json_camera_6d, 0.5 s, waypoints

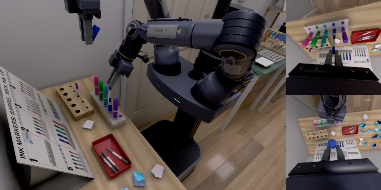R -168 -170 522, -12 76 64, 57 58 -58, 19. L -128 -48 694, -51 74 43, 35 64 -68, 8. Base. Camera 631, 12 -75 -65
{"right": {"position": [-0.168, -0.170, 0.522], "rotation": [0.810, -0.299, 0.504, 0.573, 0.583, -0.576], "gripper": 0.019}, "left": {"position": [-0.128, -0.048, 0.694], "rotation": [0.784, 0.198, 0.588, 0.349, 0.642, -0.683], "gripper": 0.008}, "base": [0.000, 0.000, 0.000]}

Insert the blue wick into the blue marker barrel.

{"right": {"position": [-0.168, -0.170, 0.522], "rotation": [0.810, -0.299, 0.504, 0.573, 0.583, -0.576], "gripper": 0.000}, "left": {"position": [-0.138, 0.005, 0.740], "rotation": [0.784, 0.198, 0.588, 0.349, 0.642, -0.682], "gripper": 0.000}, "base": [0.000, 0.000, 0.000]}
